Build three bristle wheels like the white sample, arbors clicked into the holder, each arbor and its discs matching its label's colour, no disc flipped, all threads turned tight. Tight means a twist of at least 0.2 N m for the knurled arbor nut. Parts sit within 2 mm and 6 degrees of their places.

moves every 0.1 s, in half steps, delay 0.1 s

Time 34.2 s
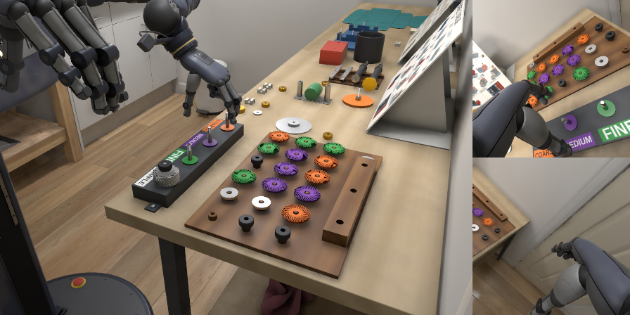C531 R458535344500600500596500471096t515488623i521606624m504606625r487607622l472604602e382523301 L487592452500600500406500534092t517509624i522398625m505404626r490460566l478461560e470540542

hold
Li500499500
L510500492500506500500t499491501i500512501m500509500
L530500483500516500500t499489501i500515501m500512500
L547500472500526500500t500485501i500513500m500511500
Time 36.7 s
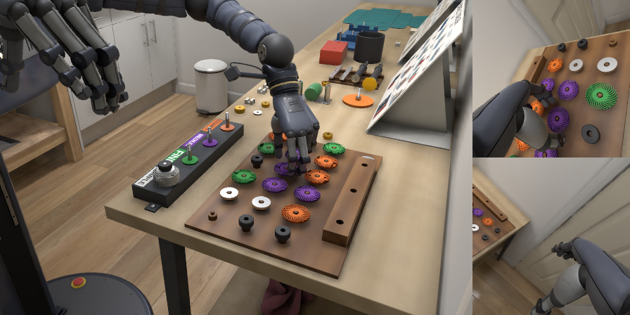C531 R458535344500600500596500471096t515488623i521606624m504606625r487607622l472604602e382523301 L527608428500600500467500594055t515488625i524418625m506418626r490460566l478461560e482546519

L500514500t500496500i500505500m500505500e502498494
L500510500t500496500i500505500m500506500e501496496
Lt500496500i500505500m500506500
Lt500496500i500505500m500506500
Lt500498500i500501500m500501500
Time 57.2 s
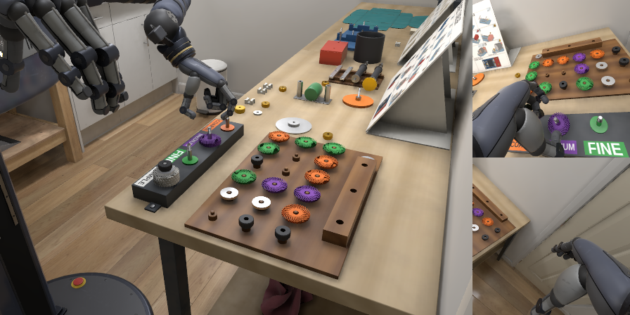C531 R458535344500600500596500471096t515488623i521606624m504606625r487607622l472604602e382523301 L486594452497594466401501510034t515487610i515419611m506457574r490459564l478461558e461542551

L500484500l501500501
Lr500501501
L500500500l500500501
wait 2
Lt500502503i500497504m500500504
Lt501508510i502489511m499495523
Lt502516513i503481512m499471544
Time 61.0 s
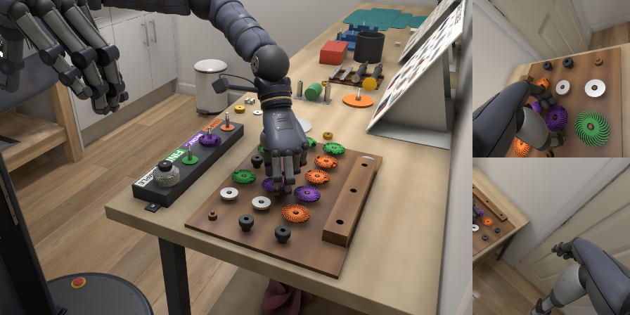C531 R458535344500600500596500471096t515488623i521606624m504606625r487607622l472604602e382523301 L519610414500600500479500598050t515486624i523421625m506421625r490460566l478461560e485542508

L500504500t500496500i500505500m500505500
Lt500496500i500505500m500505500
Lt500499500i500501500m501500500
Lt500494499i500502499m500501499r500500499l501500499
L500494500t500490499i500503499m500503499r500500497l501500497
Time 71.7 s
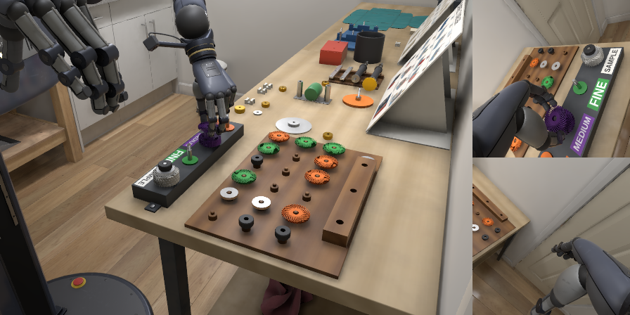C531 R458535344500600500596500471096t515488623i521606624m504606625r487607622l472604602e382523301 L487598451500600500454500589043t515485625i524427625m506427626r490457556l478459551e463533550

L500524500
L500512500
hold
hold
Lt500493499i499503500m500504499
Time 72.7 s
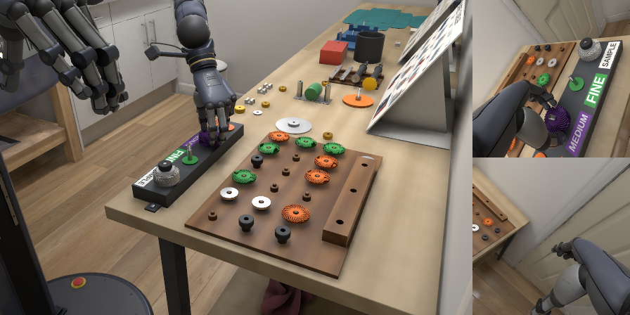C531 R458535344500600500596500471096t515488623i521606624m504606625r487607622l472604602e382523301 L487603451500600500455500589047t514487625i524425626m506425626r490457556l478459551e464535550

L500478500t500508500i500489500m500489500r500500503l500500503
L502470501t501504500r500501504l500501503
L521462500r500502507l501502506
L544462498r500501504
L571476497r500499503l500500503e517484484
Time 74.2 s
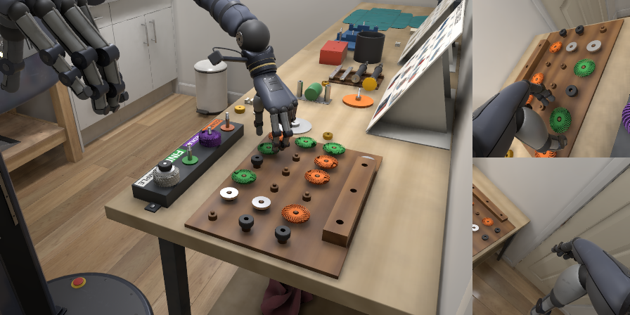C531 R458535344500600500596500471096t515488623i521606624m504606625r487607622l472604602e382523301 L519605449500600500454500589064t515493625i524414626m506414626r490460566l479461560e473535539

hold
L500502500t500496500i500503500m500504500
L500510500i500504500m500505500
L500518500t500496500i500504500m500505500
L500520500t500496500i500504500m500505500
L500518500t500496500i500505500m500506500e504500495
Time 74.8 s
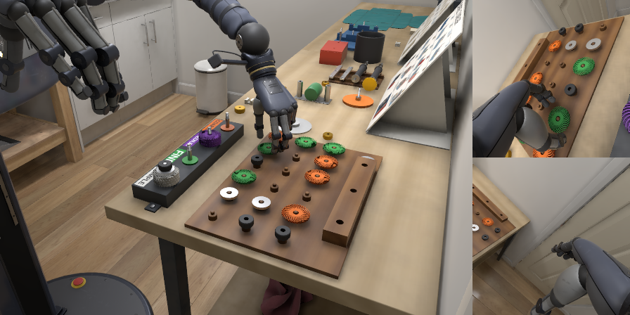C531 R458535344500600500596500471096t515488623i521606624m504606625r487607622l472604602e382523301 L519607449500600500454500589056t515489625i524417626m506418626r490460566l479461560e473536538

L500514500t500496500i500505500m500506500
L500508500t499496500i500505500m500506500
Lt499496500i500506500m500506500
Lt500501500i500506500m500501500
Li500503500m500500499
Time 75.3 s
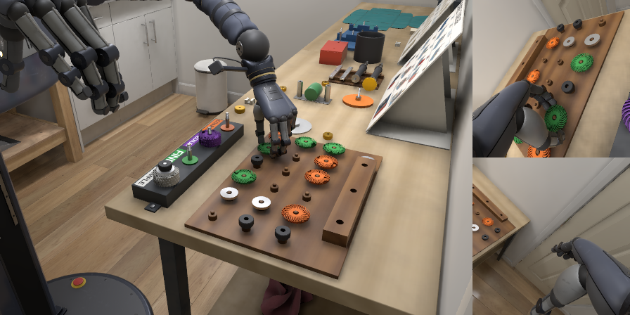C531 R458535344500600500596500471096t515488623i521606624m504606625r487607622l472604602e382523301 L519610449500600500454500589045t515485625i524425626m506426626r490460566l479461560e473537538

Lt501494499m500503498
L500494500t501488498i499503499m500506498r500500497l500500497
L500486500
L500478500t500490499i499505499m500506499r500500497
L498472499r500500497l501500498
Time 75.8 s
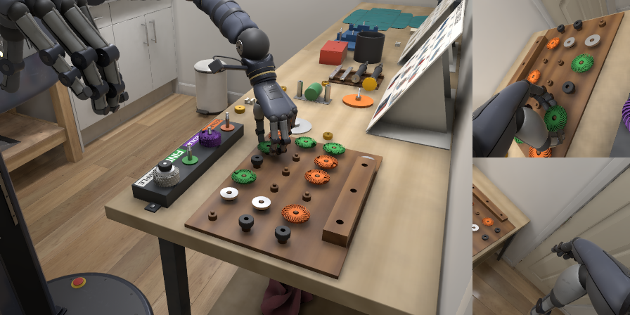C531 R458535344500600500596500471096t515488623i521606624m504606625r487607622l472604602e382523301 L520609450500600500454500589043t515484624i524426626m506426625r490460563l479461557e473536538

L496454499500498500500l501499498
L490438497500496500500r500500497l501499498
L464438486500496500500i500504499r500500497l500500498
L435448474500496500500
L416470466500494500500r500499498l500500498
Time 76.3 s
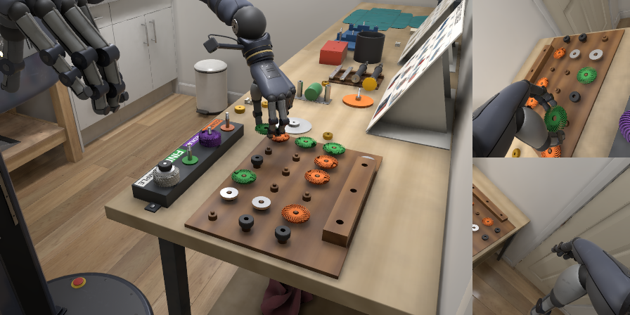C531 R458535344500600500596500471096t515488623i521606624m504606625r487607622l472604602e382523301 L516597448500600500452500588043t515485624i524427625m506427625r491460559l479460554e472532540

L407490462500494500500e503492497
L405500461499494502500
L405502461499494502500r499499499l500499499
L405502461
L411502463500496500500
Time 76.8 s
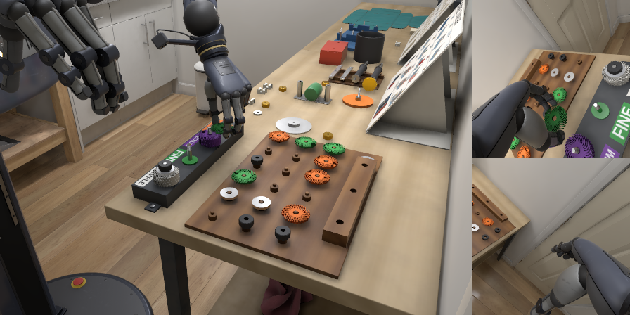C531 R458535344500600500596500471096t515488623i521606624m504606625r487607622l472604602e382523301 L492593439500600500448500585043t515485624i524427625m506427625r490459557l479460552e473531539

L435510474r500499499l500499499
L461516483499496502500
L483514493
hold
hold
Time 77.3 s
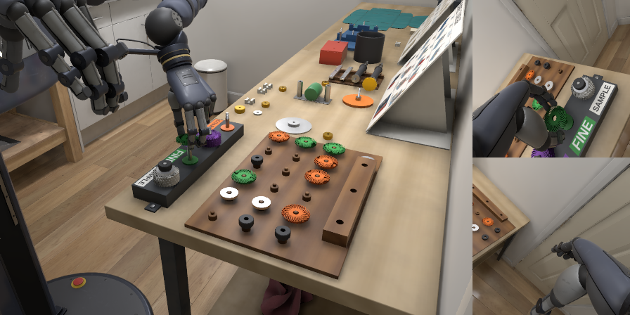C531 R458535344500600500596500471096t515488623i521606624m504606625r487607622l472604602e382523301 L477596433500600500445500584043t515485624i524427625m506427625r490458556l478458551e477535533

hold
L501500498
L503502497
L502504499
L500504500
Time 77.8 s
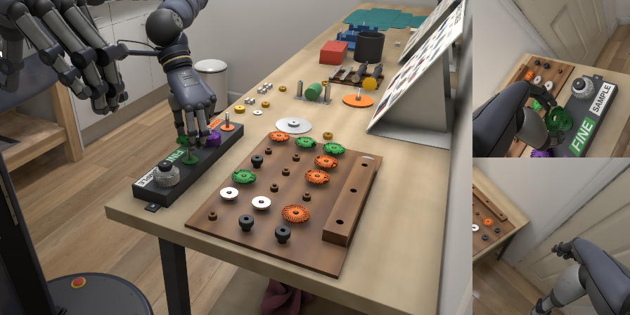C531 R458535344500600500596500471096t515488623i521606624m504606625r487607622l472604602e382523301 L477596432499600500445500584043t515485624i524427625m506427625r490458556l478458551e477536532

L500510500501500498500
L500516500
L500524500e501508496
L500530500e501512498
L499534502e499516496
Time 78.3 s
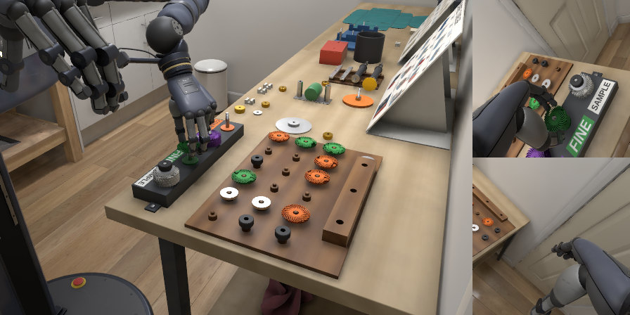C531 R458535344500600500596500471096t515488623i521606624m504606625r487607622l472604602e382523301 L477600432500600500445500584043t515485624i524427625m506427625r490458556l478458551e477537532

L499532502
L500522500
L500512500
hold
hold
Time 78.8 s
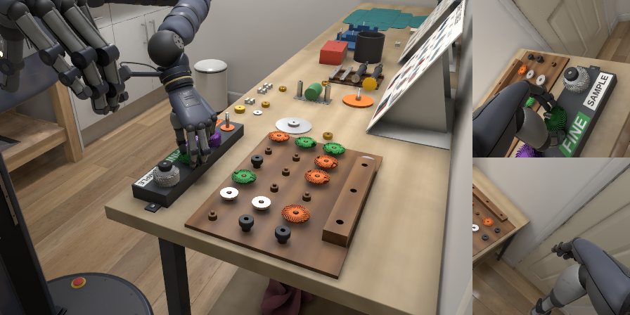C531 R458535344500600500596500471096t515488623i521606624m504606625r487607622l472604602e382523301 L477606432500600500445500584043t515485624i524427625m506427625r490458556l478458551e477541531

hold
Lt500495500i499502500m500503500
Lt500501500i500501500m500501500
L500500500500502500500t500501500i500499500m500499500
Lt500502500i500497500m500497500
L500494500t500503500i500496500m500496500
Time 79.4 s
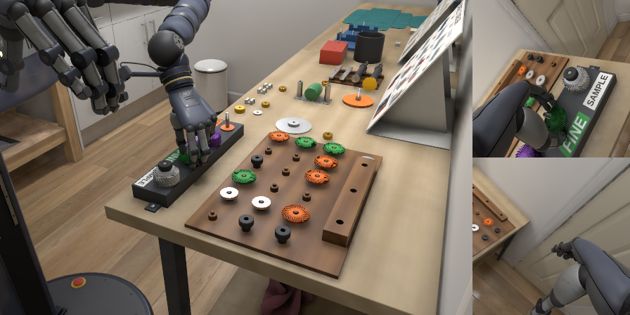C531 R458535344500600500596500471096t515488623i521606624m504606625r487607622l472604602e382523301 L477606432500600500446500584046t515487624i524426625m507426626r490458556l478458551e477541531

L500490500500498500500t500507500i500490500m500490500r500501502l500501501
L500484500t500506500i500490500m500490500r500503503l500500503
L498478499t500503500r500501506l500501503
L498468499r500501504l501502506
L502462499r500500503
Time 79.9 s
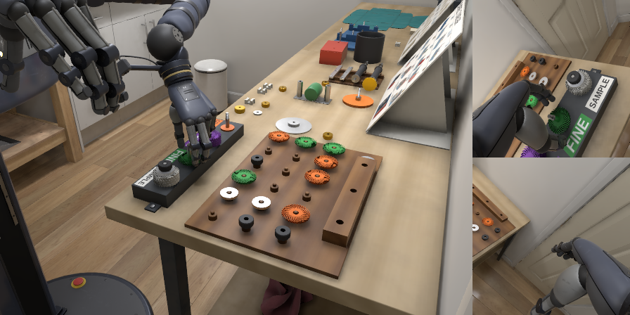C531 R458535344500600500596500471096t515488623i521606624m504606625r487607622l472604602e382523301 L477602432500600500445500584063t515493624i524415625m507414626r490460561l478459554e477539532

L521458493r500500502l500500503
L540460484r500500502l500500502
L563476474r500500502e514476481
L581492468r500500502e517480467
L586504466r500500502
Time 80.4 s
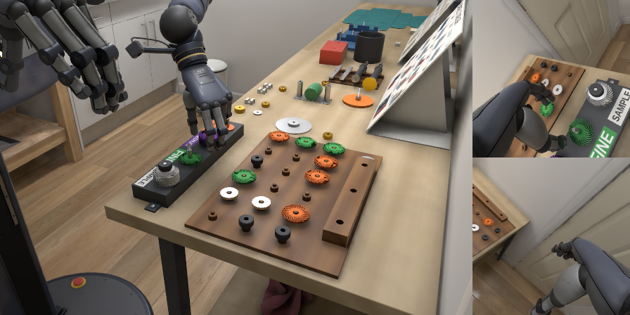C531 R458535344500600500596500471096t515488623i521606624m504606625r487607622l472604602e382523301 L487594428500600500445500584064t515493624i524414625m507414626r490460564l478461559e478533529

L582512467
L563532474
L544548483
L522550494
L506540500
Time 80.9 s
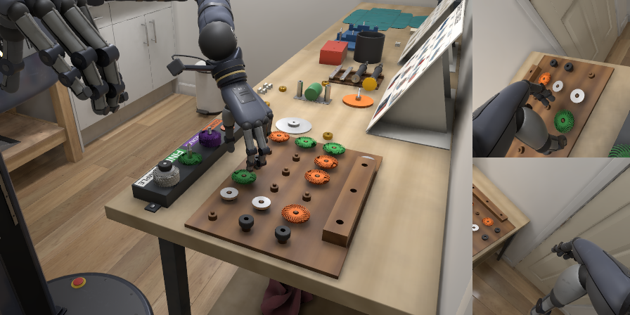C531 R458535344500600500596500471096t515488623i521606624m504606625r487607622l472604602e382523301 L504601421500600500445499584064t515493624i524414625m507414626r490460566l478461559e482535520

L500524500
hold
hold
hold
L498510501t500495500i499505500m500505500
L498518501
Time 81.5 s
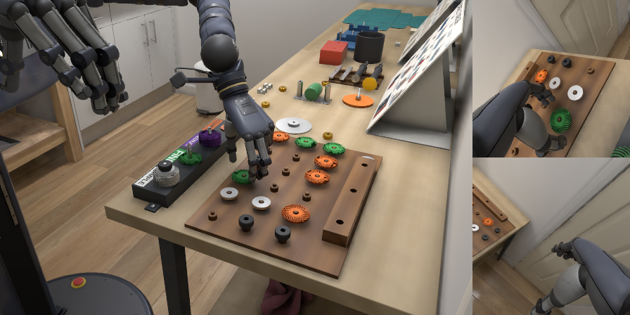C531 R458535344500600500596500471096t515488623i521606624m504606625r487607622l472604602e382523301 L505605421500600500445500584064t515493624i524414625m507414626r490460566l478461559e482538519

L499522502t500495500i500505500m500505500
L500518500t500496500i500505500m500506500
L498514499t500496500i500505500m500506500
L500508500t500496500i500505500m500506500
Lt500496500i500505500m500506500
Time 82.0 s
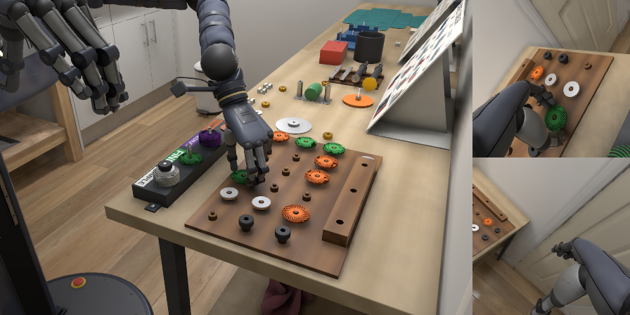C531 R458535344500600500596500471096t515488623i521606624m504606625r487607622l472604602e382523301 L504610421500600500445500584048t515486624i524422625m507423626r490460566l478461559e482541519

L500500500t500501500i500505500m500501500
Lt500499500i500501500m500502499
Lt500494499i500501499m500504498r500500499
L500494500t501490498i500503499m500505498r500500497l501500497
L500486500t501490499e502486501
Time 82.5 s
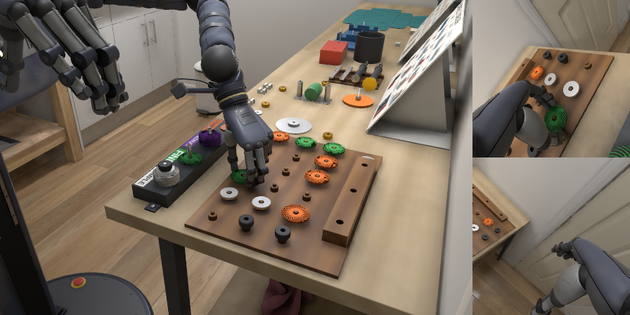C531 R458535344500600500596500471096t515488623i521606624m504606625r487607622l472604602e382523301 L504611421500600500445500584044t515485624i524426625m506426625r490460566l478461559e482541519

L500478500i499504500m500505499r500500497
L498472499r500500497l500500498
L498458501l500500498
L493444504500498500500r500500497l500499498
L472440513500496500500
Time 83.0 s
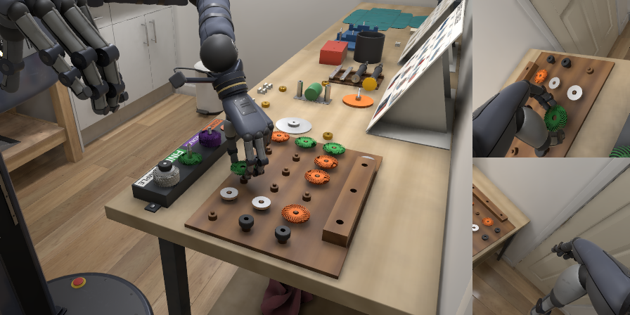C531 R458535344500600500596500471096t515488623i521606624m504606625r487607622l472604602e382523301 L504604421500600500445500584043t515484624i523426625m507426625r490460561l479460555e482537520

L446446522499496502500r500499497l500499498
L427466530e485482531
L416488535502496501500e485494531
L416498535r500499499l500499498e485502531
L421502532500496500500e486508529
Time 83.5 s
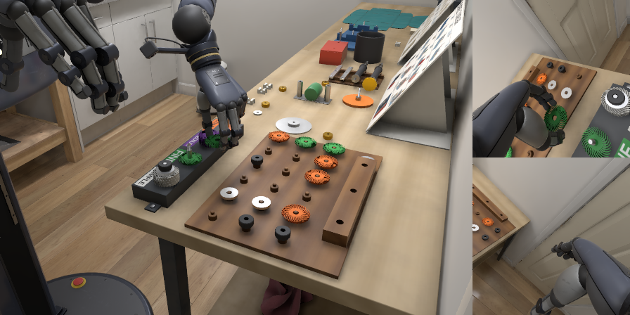C531 R458535344500600500596500471096t515488623i521606624m504606625r487607622l472604602e382522301 L490593427500600500443500582043t515484624i523426625m507426625r490459558l479459553e479532528

L444510522
L467518514r499499499
L486514505
hold
hold
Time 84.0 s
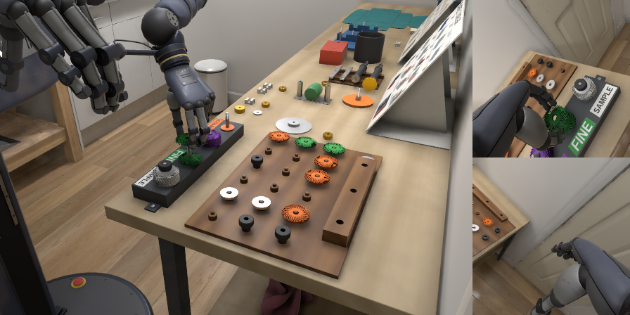C531 R458535344500600500596500471096t515488623i521606624m504606625r487607622l472604602e382523301 L477595433500600500441501581043t515484624i523426625m507426625r490458556l478458551e477535532

hold
L502504501
L502508501
L502512501
L502516501
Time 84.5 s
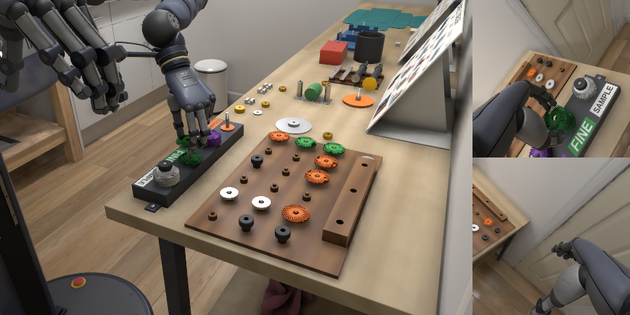C531 R458535344500600500596500471096t515488623i521606624m504606625r487607622l472604602e382523301 L477596433500600500441500581043t515484624i523426625m507426625r490458556l478458551e477536532

L500522500
L498526499
L498530499
L500528500
L500520500
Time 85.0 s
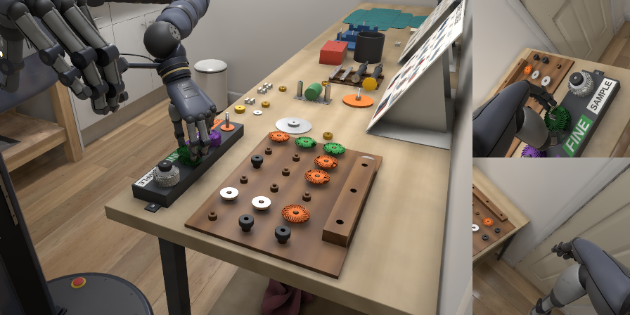C531 R458535344500600500596500471096t515488623i521606624m504606625r487607622l472604602e382523301 L477603433500600500441500581043t515484624i523426625m507426625r490458556l478458551e477539531

L500510500
L500504500
hold
Lt499492499i500504499r500499499
hold
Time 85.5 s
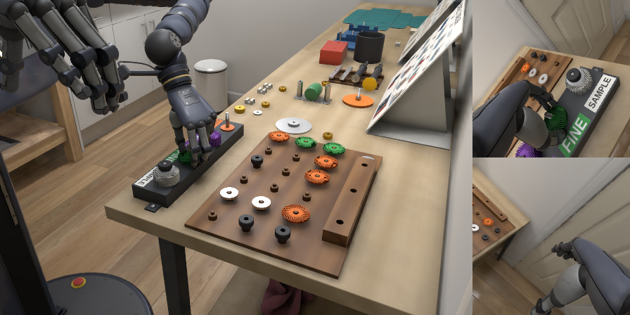C531 R458535344500600500596500471096t515488623i521606624m504606625r487607622l472604602e382523301 L477605433500600500441500581043t515484624i523426625m507426625r490458556l478458551e477541531

hold
hold
Lt500496500i500502500m500502500
Lt501500500i499500500m500501500
L500500500500502500500t500501500i500498500m500499500
Lt500503500i500497500m500497500
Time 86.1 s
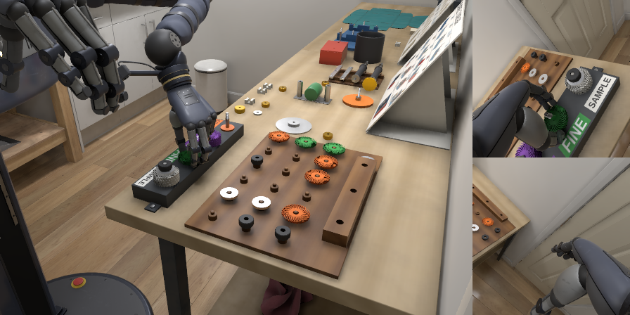C531 R458535344500600500596500471096t515488623i521606624m504606625r487607622l472604602e382523301 L477605433500600500441500581044t514485624i524426625m507426626r490457556l478458551e477541531

L500496500500500500500t500504500i500496500m500496500
L500490500500498500500t500507500i500492500m500491500r500501502l500501501
L500484500i500491500m500491500r500502506l501503503
L500480500r500502506l501502505e502484499
L500472500r500502504e503476503
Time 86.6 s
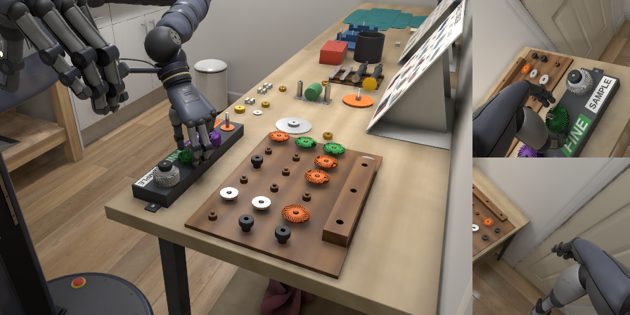C531 R458535344500600500596500471096t515488623i521606624m504606625r487607622l472604602e382523301 L477604433500600500441500581060t514491624i524417625m507416626r490459558l478460552e477540531

L504464501r500500504l500500502
L521460508500506500500l500500502
L543462516500512500500r500499503
L569476527500516500500r500500502l500500502
L588492535499518502500
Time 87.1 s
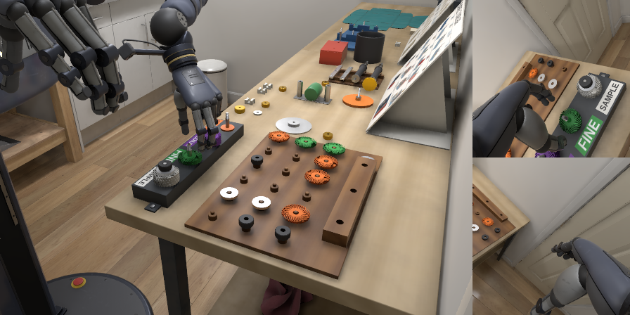C531 R458535344500600500596500471096t515488623i521606624m504606625r487607622l472604602e382523301 L482595434500600500445500583064t515493624i524414625m507414626r490459565l478461557e476533534

L596500537499518502500l500500502
L598500537500518500500
L596500537501518498500l501500501
L596500537501518498500
L596500537500520500500
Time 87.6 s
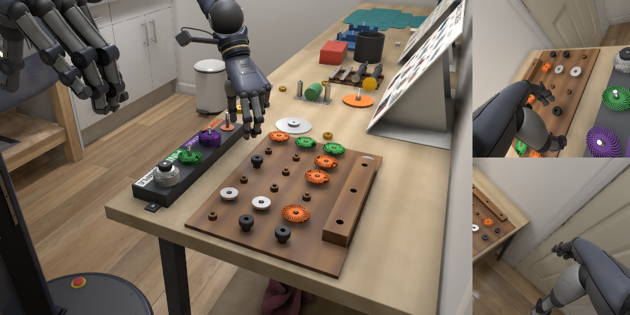C531 R458535344500600500596500471096t515488623i521606624m504606625r487607622l472604602e382523301 L506594443500600500459500591064t515493624i524414625m507414626r490460566l478461559e472530540

L594502536500520500500e514510481
L590510533500518500500e518512474
L585518532501518498500
L570534525501516498500
L556544522499514498500
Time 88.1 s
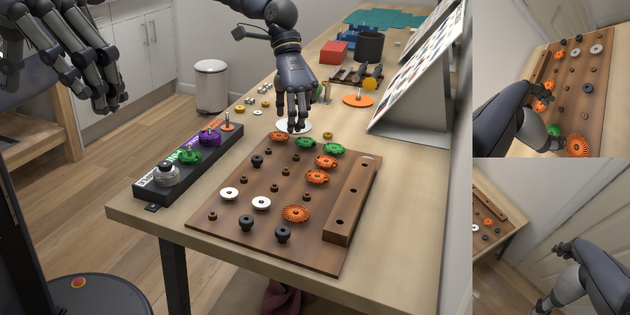C531 R458535344500600500596500471096t515488623i521606624m504606625r487607622l472604602e382523301 L531596453499600500475500597064t515493624i524414625m507414626r490460566l479461559e476533534

L541544516500512500500
L528536512500508500500
L513522506501504498500
L503508503501502498500
hold
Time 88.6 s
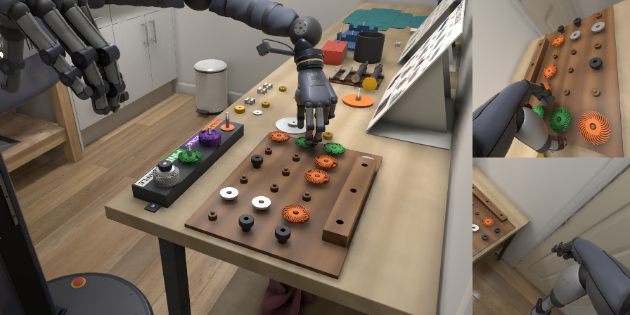C531 R458535344500600500596500471096t515488623i521606624m504606625r487607622l472604602e382523301 L541606456499600500484500599064t515493624i524414625m507414626r490460566l479461559e479541527

hold
L498510499t500496500i500505500m500504500
L501520498t500495500m500505500
L501522498t500495500i500506500m500505500
L501516498t500496500i500505500m500505500
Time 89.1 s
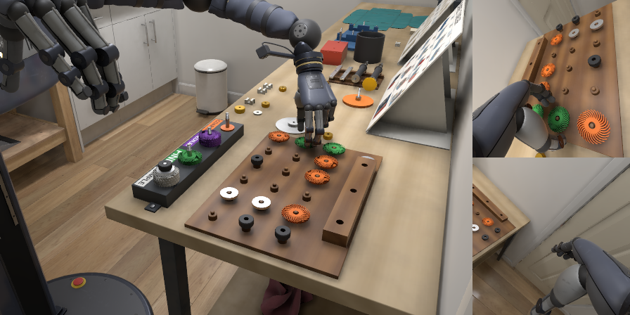C531 R458535344500600500596500471096t515488623i521606624m504606625r487607622l472604602e382523301 L541608456500600500484500599058t515490624i524418625m507417626r490460566l479461559e479542526

L498512499t500496500i500505500m500505500
L498508499t500496500i500505500m500506500
L499504502t500496500i500505500m500506500
Lt500496500i500505500m500506500
Lt500499500i500499500m500501499
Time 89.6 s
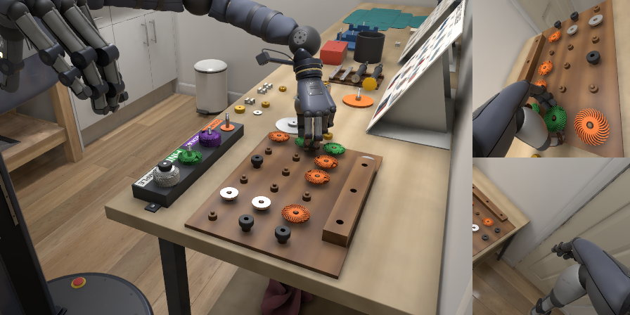C531 R458535344500600500596500471096t515488623i521606624m504606625r487607622l472604602e382523301 L541610456500600500484500599045t515485624i524425625m507425626r490460566l479461559e479543526

L500500500t501494500i500501500m500502499r500500499l500500499
L500494500t501490499i499503500m500504499r500500497l500500497
L500486500
L500480500t500490499i500505499m499506499r500500497l501500497e501484502
L498472499i500506499r500500497
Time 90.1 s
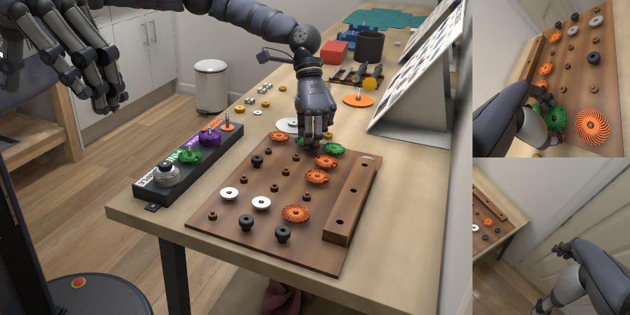C531 R458535344500600500596500471096t515488623i521606624m504606625r487607622l472604602e382523301 L541609456500600500484500599043t515484625i523425626m507425626r490460563l479461557e479543526

L496454499l501499498
L488438497r500500497l500500498
L464436486
L434448476i499504499r500499497l500500498
L413472468e482472535
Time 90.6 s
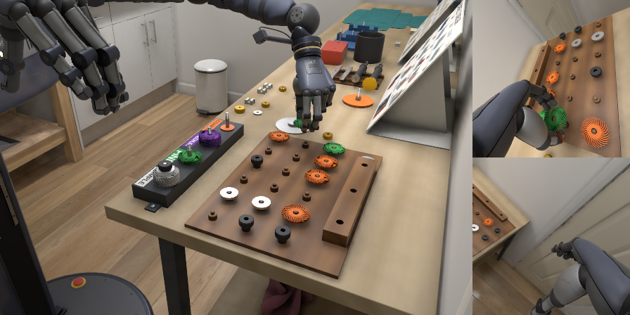C531 R458535344500600500596500471096t515488623i521606624m504606625r487607622l472604602e382523301 L538597455500600500484500599043t515484625i524427625m506426626r490460559l479461554e478536530

L406490466e484476529
L402500465r500499498l500499499
L402500465
L402500463
L402500463t499490499m501505499r499499499l500499499
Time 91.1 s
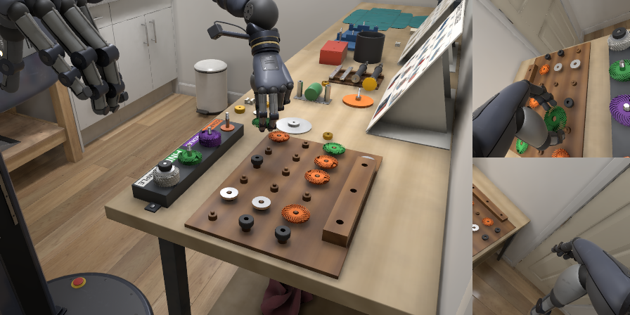C531 R458535344500600500596500471096t515488623i521606624m504606625r487607622l472604602e382523301 L513593446500600500484500599043t515484625i524426625m506426626r490458557l478459552e473531538

L402500465e502490501
L402500465e504486495
L404500463e510494488
L410500465
L434510476
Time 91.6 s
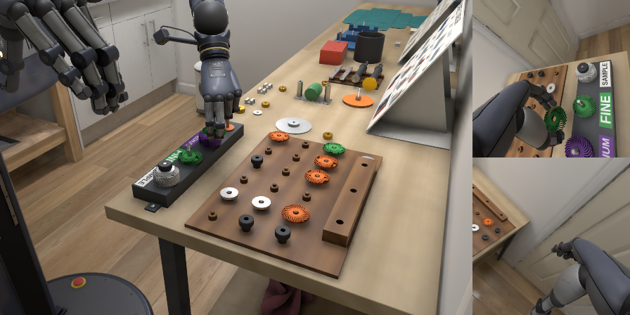C531 R458535344500600500596500471096t515488623i521606624m504606625r487607622l472604602e382523301 L487593436500600500484500599043t514484625i524426625m507426626r490458556l478458551e474529538

L460518487
L483514495
hold
L500500500
hold
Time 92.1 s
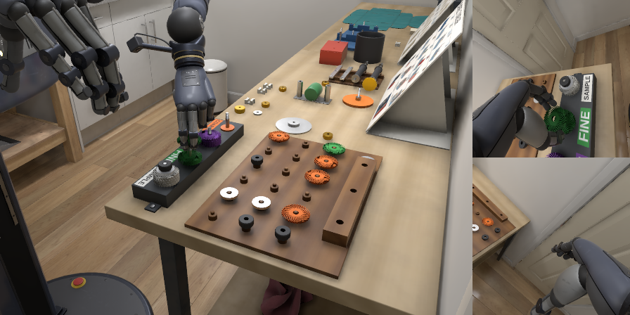C531 R458535344500600500596500471096t515488623i521606624m504606625r487607622l472604602e382523301 L477596433500600500484500599043t514484625i524426625m507426626r490458556l478458551e475531535

Lt501490498r500499500
L499500498
L499502496
L499502496
L501504498
L500508500
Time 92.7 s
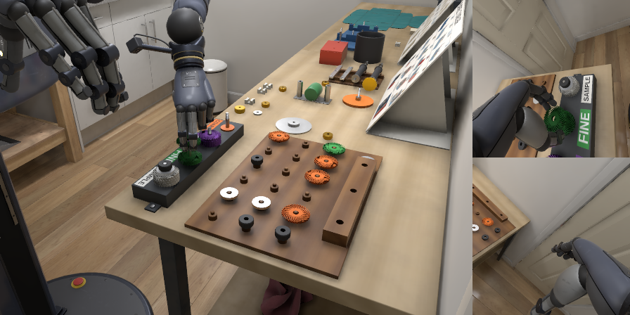C531 R458535344500600500596500471096t515488623i521606624m504606625r487607622l472604602e382523301 L476596432500600500484500599043t514484624i524426625m507426626r490457556l478458551e476531534

L499516502
L499520502
L500522500
L500522500
L498522499
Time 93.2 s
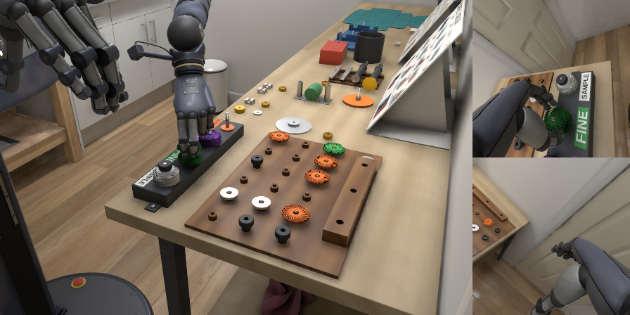C531 R458535344500600500596500471096t515488623i521606624m504606625r487607622l472604602e382523301 L477600432500600500484500599043t514484624i524426625m507426626r490457556l478458551e476533534

L500518500
L500510500
hold
hold
hold
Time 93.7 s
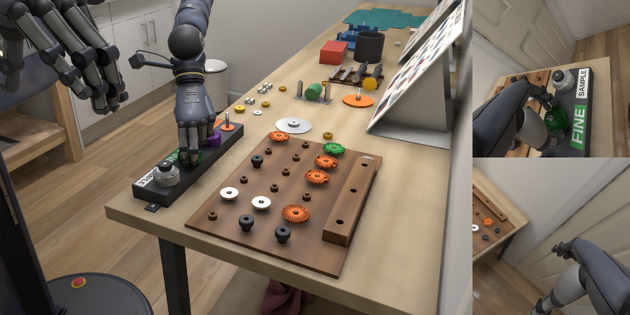C531 R458535344500600500596500471096t515488623i521606624m504606625r487607622l472604602e382523301 L476604432500600500484500599043t514484624i524426625m507426626r490457556l478458551e476535534

Lt501495500i500502500m500503499
Lt501500500i500500501m500501500
L500500500500502500500t500501500i500498500m500498500
Lt499502500i500497500m500497500
L500496500500500500500t499503500i500496500m500496500
